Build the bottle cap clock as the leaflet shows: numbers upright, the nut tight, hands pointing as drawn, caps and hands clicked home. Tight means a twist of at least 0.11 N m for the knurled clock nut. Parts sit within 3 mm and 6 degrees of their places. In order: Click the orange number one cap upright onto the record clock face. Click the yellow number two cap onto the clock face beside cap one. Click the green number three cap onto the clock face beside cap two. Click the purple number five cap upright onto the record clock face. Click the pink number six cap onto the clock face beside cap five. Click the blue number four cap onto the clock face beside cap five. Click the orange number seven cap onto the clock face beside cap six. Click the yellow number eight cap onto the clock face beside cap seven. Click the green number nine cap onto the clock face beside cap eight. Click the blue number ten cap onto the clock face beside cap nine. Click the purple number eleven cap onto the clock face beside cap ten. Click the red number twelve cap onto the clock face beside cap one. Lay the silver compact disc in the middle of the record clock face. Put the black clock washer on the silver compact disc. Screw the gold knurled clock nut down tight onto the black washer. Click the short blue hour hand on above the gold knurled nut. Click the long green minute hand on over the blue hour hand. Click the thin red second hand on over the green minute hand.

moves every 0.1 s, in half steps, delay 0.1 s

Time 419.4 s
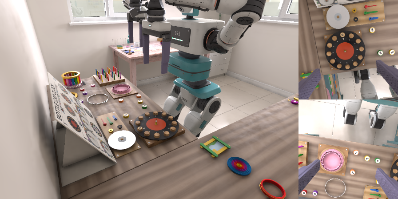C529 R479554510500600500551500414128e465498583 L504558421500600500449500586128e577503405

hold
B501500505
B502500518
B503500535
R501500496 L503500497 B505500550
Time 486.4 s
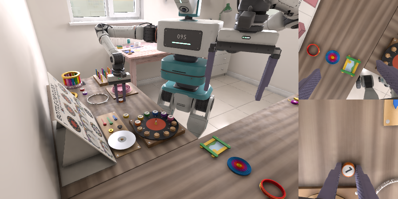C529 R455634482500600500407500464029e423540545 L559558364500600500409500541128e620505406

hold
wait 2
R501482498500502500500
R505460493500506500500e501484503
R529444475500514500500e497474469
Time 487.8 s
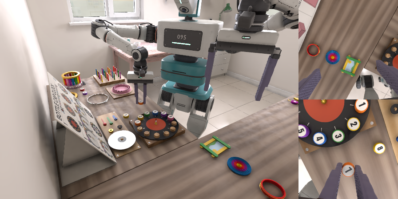C529 R493620449500600502400500505029e435531491 L559558364500600500409500541128e620506406

R598500413496528499500e579508402
R598502413496528499500e586510411
R598500413498526499500
R596500417498526499500
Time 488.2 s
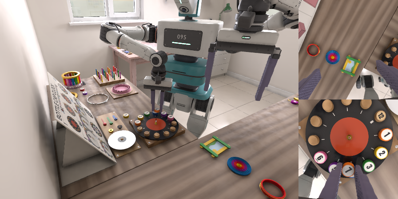C529 R515620431500600501403500525029e454533470 L559558364500600500409500541128e620505406

R588504422498524499500
R560510444498518499500
R533516465496512499500
R511512483496506500500
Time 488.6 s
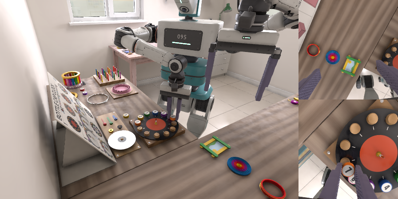C529 R529622419500600501408500539029e470537461 L559558364500600500409500541128e620505406

hold
R498502499500500500500
hold
hold
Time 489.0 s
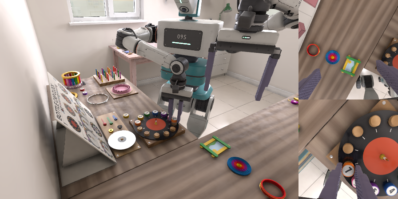C529 R529623418500600500408500540029e470537461 L559558364500600500409500541128e620505406

R499508502
R499518502
R500522500
R500520500500500500510
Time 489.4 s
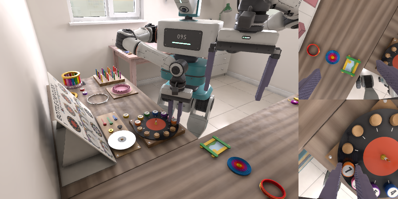C529 R529625418500600500408500540029e470538461 L559558364500600500409500541128e620506406

R500512500500500500505
hold
hold
hold
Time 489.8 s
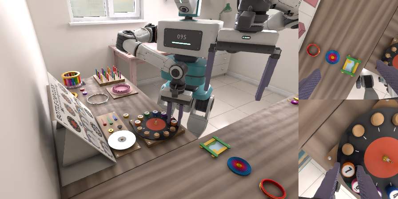C529 R529627418500600500408500540034e471540460 L559558364500600500409500541128e620506406

hold
R500498500
R498488499
R498478499
R500480500
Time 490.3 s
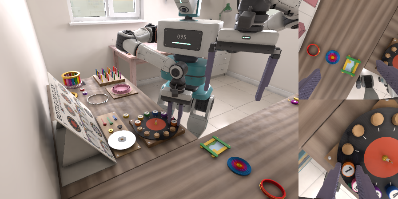C529 R529626418500600500408500540034e470539461 L559558364500600500409500541128e620506406

R500490500
hold
hold
R500500500500500500482
hold
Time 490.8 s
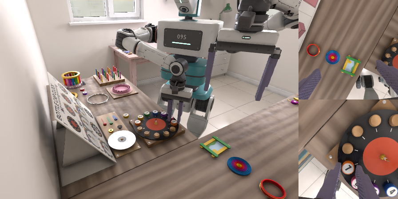C529 R529624418500600500408500540034e470538461 L559558364500600500409500541128e620506406

hold
hold
hold
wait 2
R500506500
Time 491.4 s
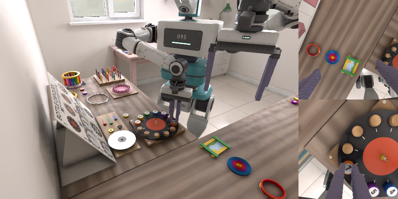C529 R529624418500600500408500540016e470538461 L559558364500600500409500541128e620506406

R500512500
R500518500
R500524500
R500532500
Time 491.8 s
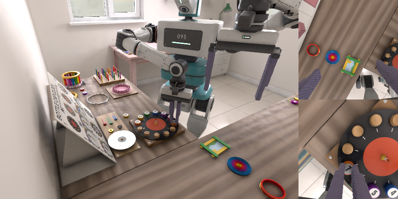C529 R529625418500600500408500540016e470539461 L559558364500600500409500541128e620505406

R500536500
hold
hold
R500522500
R500508500
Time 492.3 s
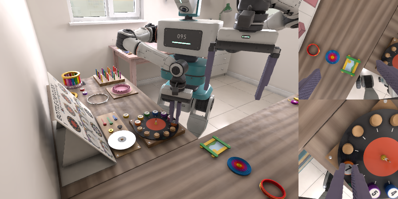C529 R529625418500600500408500540016e471539461 L559558364500600500409500541128e620506406

R497488501
R492468503500500500506
R463446513
R428440526500500500511
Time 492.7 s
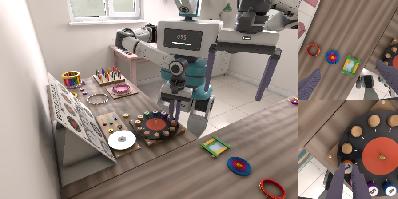C529 R528620419500600501408500539016e467535462 L559558364500600500409500541128e620506406

R398458536
R383482543501500498508
R377496547
R377500547502500501505e416492584
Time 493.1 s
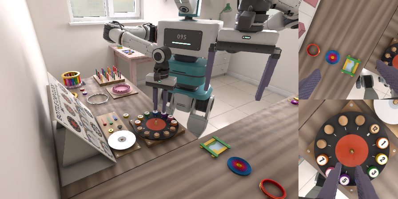C529 R505613427501600500408501539032e446531477 L559558364500600500409500541128e620506406

R378504545e426496587
R380512544502500501505e436502587
R389534543
R407552535
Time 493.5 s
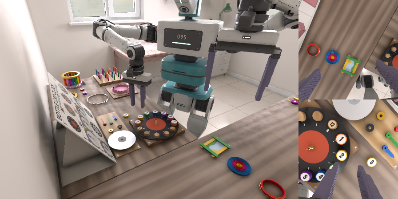C529 R479615437501600500408501539042e431532497 L559558364500600500409500541128e620506406

R443554521
R475544510
R493524502
R498508499499500502503
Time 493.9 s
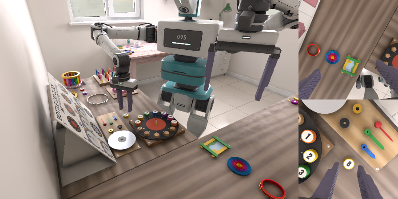C529 R468625441501600501408501539042e429536501 L559558364500600500409500541128e620506406

R500502500
hold
hold
R500500500500500500503
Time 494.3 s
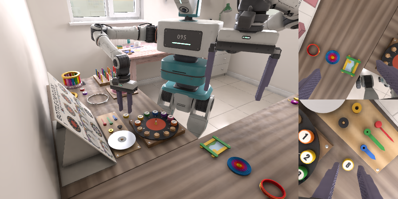C529 R468626441500600500408500539045e429536501 L559558364500600500409500541128e620506406

hold
hold
R501516498
R501532498
R500538500
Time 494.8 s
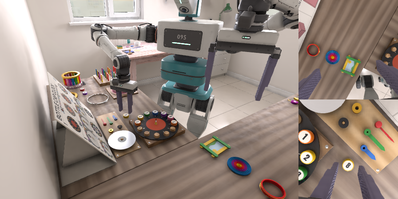C529 R468628441500600500408500539045e429538500 L559558364500600500409500541128e620506406

R500534500
R500522500
hold
hold
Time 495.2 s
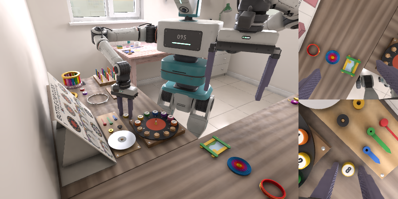C529 R468634441500600500408500539045e429541500 L559558364500600500409500541128e620506406

R502500501500500500473
hold
R500500500
hold
hold
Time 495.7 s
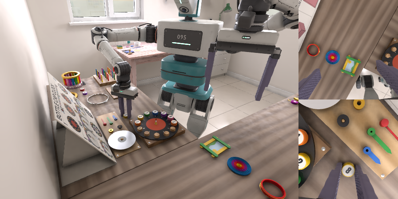C529 R468634441500600500408500539029e429541500 L559558364500600500409500541128e620506406

hold
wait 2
R500484500
R503464499
R517436489500502500500
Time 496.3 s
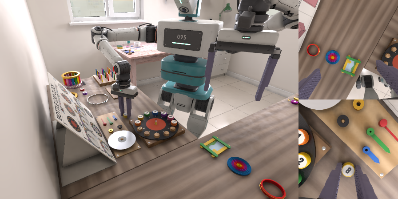C529 R468630441500600500408500539029e429539500 L559558364500600500409500541128e620506406

R536418478e512456479
R564424462500502500500e529456451
R585444451500504500500
R599466444502504501500
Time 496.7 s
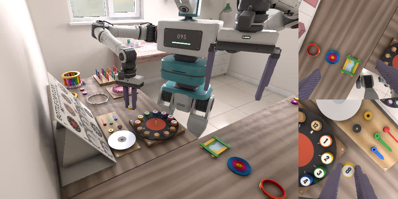C529 R481615433500600500409500542029e435531491 L559558364500600500409500541128e620506406

R604480441500504500500
R607492440498504499500
R605498440
R605502440498504499500
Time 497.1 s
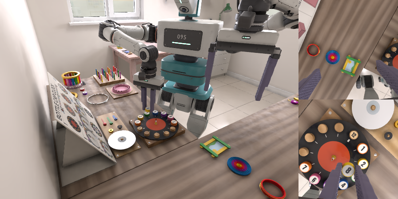C529 R504612420500600501410499544029e452531472 L559558364500600500409500541128e620506406

R602508441498504499500
R594526446498504499500
R577544455
R548546471
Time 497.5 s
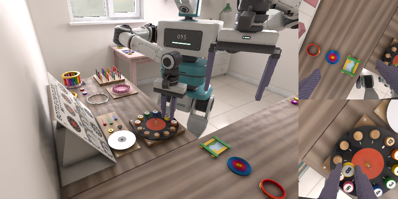C529 R524617409500600501411499546029e472536460 L559558364500600500409500541128e620506406

R518538486
R502524494498502499500
hold
hold
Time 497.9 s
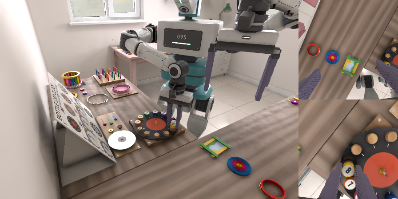C529 R527622407500600500412500547029e475539459 L559558364500600500409500541128e620506406

hold
R497508501
R497518501
R499522502
R500520500500498500510
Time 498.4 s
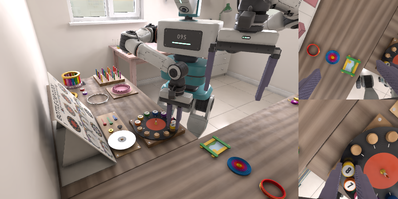C529 R527625407500600500412500547029e475541459 L559558364500600500409500541128e620506406

R500512500498498499505
hold
hold
R500498500
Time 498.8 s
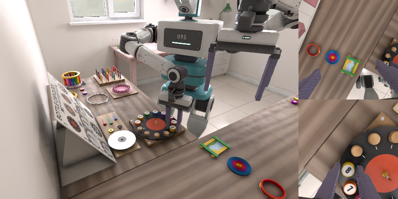C529 R527627407500600500411501546034e475542459 L559558364500600500409500541128e620506406

R500488500
R500478500
R500482500
R501490498
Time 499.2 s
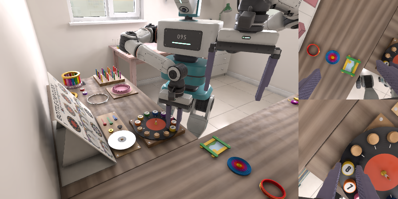C529 R527625407500600500411501546034e474540459 L559558364500600500409500541128e620506406

hold
hold
hold
R499500502502500501482
hold
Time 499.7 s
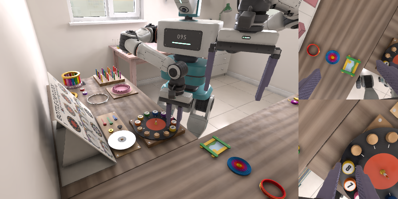C529 R527623407500600500411500546034e475540459 L559558364500600500409500541128e620506406

R500500500
hold
R500504500
R500510500
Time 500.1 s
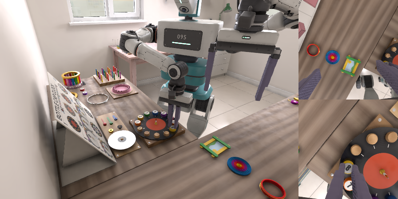C529 R527623407500600500411500546016e475540459 L559558364500600500409500541128e620506406

R500516500
R500520500
R500526500
R500534500
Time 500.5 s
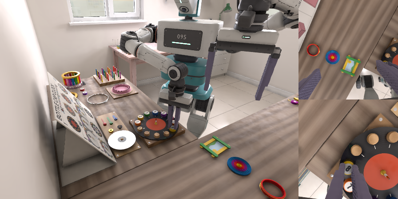C529 R527625407500600500411500546016e475541459 L559558364500600500409500541128e620505406

R500536500
hold
R500536500501500498500
hold
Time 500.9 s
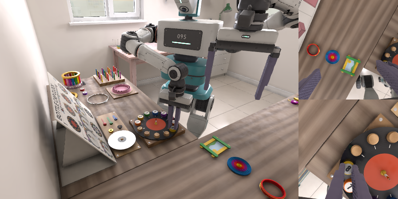C529 R527625407500600500411500546016e475541459 L559558364500600500409500541128e620506406

hold
R500520500
R500506500
R500488500
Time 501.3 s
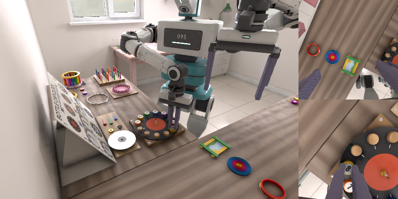C529 R527625407500600500411500546016e475541459 L560558364500600500409500541128e620506406

R495468502498496499503
R475438510495484502500
R449422521495472502505
R421436534493466502500e419448544
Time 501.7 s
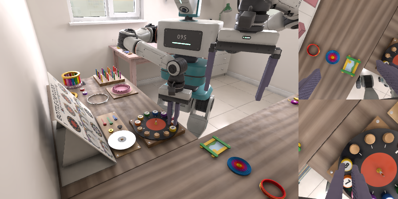C529 R523616409499600498408500539021e468534462 L559558364500600500409500541128e620506406

R398460542493464502503
R387482549493464502500
R385494548493464502503
R383500547493464502500
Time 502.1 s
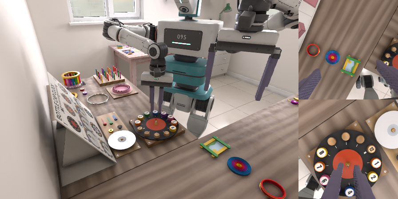C529 R501608418500600491401501513027e445528478 L559558364500600500409500541128e620506406

R383502549493464502500
R384502550494464500500
R384502550492464499505
R385502548492464499500e451510616
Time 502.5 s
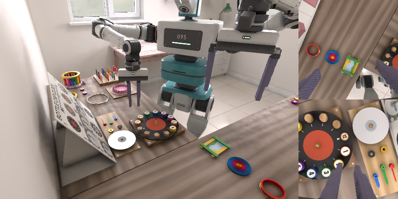C529 R475608429503599485401501485032e428531503 L559558364500600500409500541128e620506406

R383502549494464500500
R383500547494462498500
R385502548493462497505
R384502550493464497500
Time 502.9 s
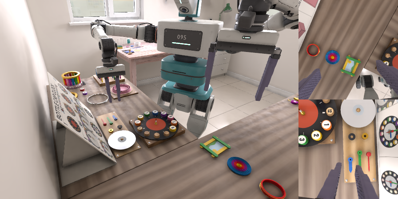C529 R450608439510598480409501458037e422535527 L559558364500600500409500541128e620506406

R383500549493464497503
R383500547493462497500
R385504548495462496500e502504529
R387512549495462496500
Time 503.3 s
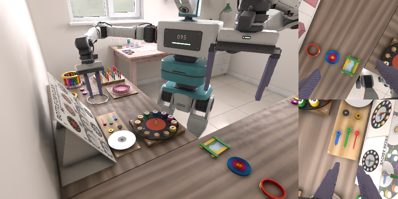C529 R427608449518596478421500438040e422538538 L559558364500600500409500541128e620506406

R391522544493464495504
R419554533495468496500
R450580519496474499500
R477574508498484499500
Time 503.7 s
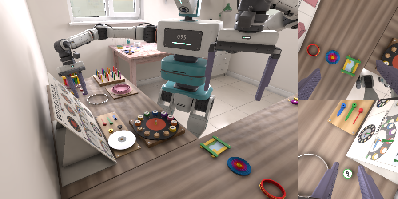C529 R404616458529594480442501418044e422543535 L559558364500600500409500541128e620506406

R493550502
R500524500
R500508500
hold
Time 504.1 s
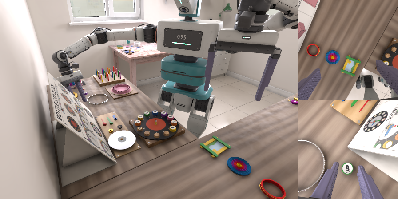C529 R402626459530594481446500416044e422545533 L559558364500600500409500541128e620506406

hold
R503514499501500503500
R503528499
R502534501
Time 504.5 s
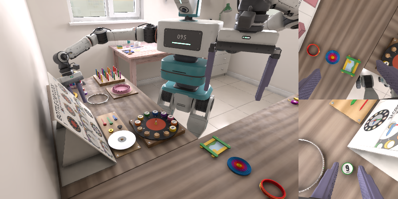C529 R403628459529594482446500416044e422545533 L559558364500600500409500541128e620506406

R500532500
R500518500
R500506500
hold
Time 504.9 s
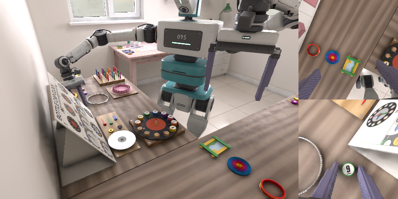C529 R403633459529594482446500416044e422548532 L559558364500600500409500541128e620506406

R500500500500502500474
hold
hold
hold
hold
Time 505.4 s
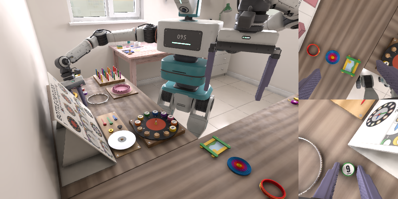C529 R403633459528594482445500416029e422548532 L559558364500600500409500541128e620506406

hold
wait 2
R500484500
R500462500500502500500
R503430499500518500500
